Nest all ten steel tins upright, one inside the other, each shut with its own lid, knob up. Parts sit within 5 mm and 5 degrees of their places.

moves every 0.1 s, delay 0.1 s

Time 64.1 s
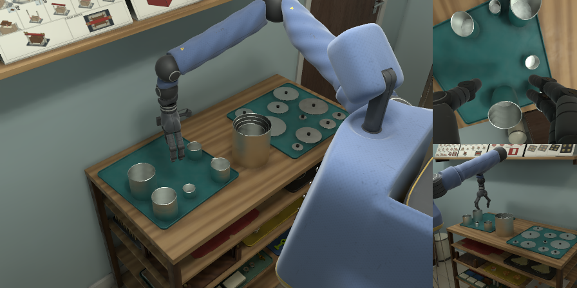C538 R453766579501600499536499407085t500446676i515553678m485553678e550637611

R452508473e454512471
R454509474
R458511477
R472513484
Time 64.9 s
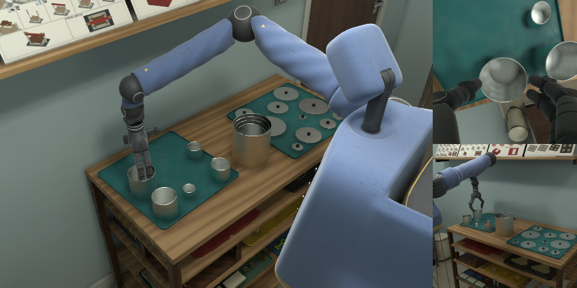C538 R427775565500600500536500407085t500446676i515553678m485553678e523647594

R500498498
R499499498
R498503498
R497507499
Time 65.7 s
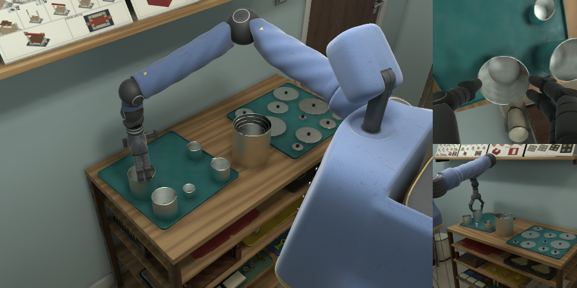C538 R426778565500600500536500407085t500445676i515553678m485553678e522649594

hold
R500500499
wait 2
Rt500509500i500491500m500491500
Rt500512500i500488500m500488500
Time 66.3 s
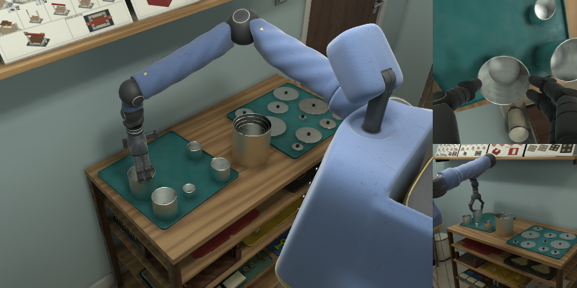C538 R426778565500600500536500407085t500445676i515553678m485553678e522649594

Rt500512500i500488500m500488500
Rt500502500i500498500m500498500
Rt500505500i500496500m500496500
Rt500507499m500496499
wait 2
Rt500514498i500489499m500489499
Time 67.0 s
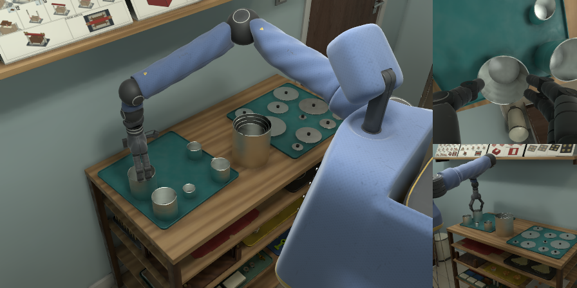C538 R426778565500600500536500407076t500451676i515549678m485549678e522649594

Rt500525495i500480497m500480497
Rt500534492i500473495m500473495
hold
R501499499
R501497499
R501492499
R501485499
R507477501500499500500e506484501
R516472506500497500500e514480507
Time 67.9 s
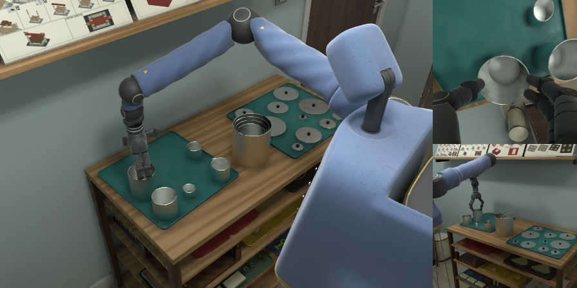C538 R426776566500600500536500407076t500451676i515549678m485548678e523648594

R527469512500495500500
R537469518500493500500
R542469521500492500500
R544471522500490499500
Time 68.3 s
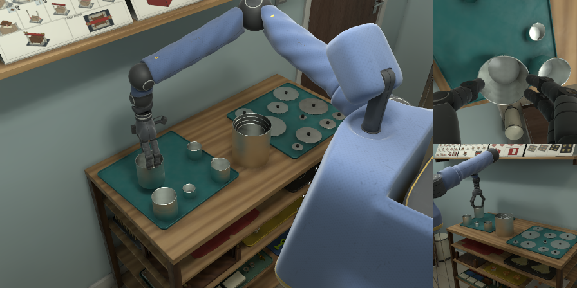C538 R436764570499600500542500409075t500451676i515549678m485548678e534638601

R545473522500489499500e541478519
R545474522500488499500e543478517
R545474522500488499500e545481517
R546475522500487499500e546484516
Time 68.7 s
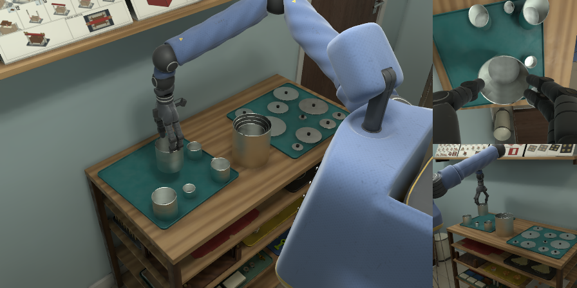C538 R455753580499600500556500417075t500451676i515549678m485548678e553628609

R546475523500486499500e547484515
R547476523500486499500e548486513
R546476522500486499500e548487511
R546477522501486499500e550489510
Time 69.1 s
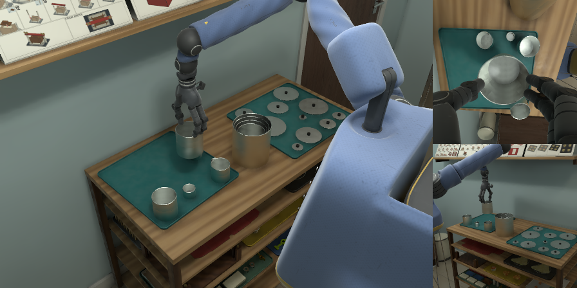C538 R472745589499600500569500428075t500451676i515549678m485548678e575620616

R546477523501486500500e551490509
R547478523500486499500e551493508
R547478523500487499500e551495506
R547479523500487499500e552496504
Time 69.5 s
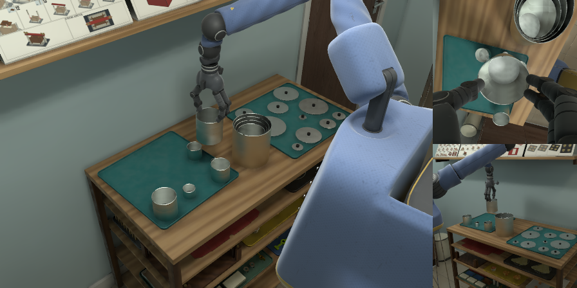C538 R495735600499600500584501446075t500451676i515549678m485548678e597616619

R547480523501487499500
R548481524501488499500
R548485524501489499500
R547488523500490499500e550508501
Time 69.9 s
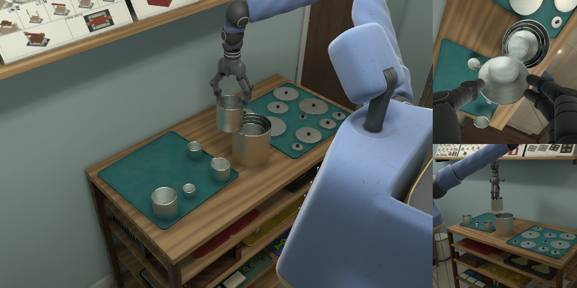C538 R515727610499600500593501463075t500451676i515549678m485548678e621615620

R542495520500492499500e543510501
R533503516501494499500e532513502
R521511510501496499500e518513503
R509515504e507511504
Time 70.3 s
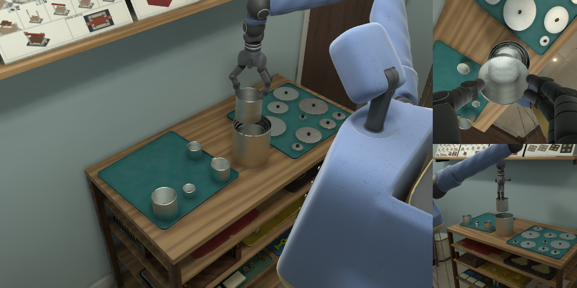C538 R533726618499600499597501475075t500451676i515549678m485548678e639619621

R502512500
R500505498
hold
hold
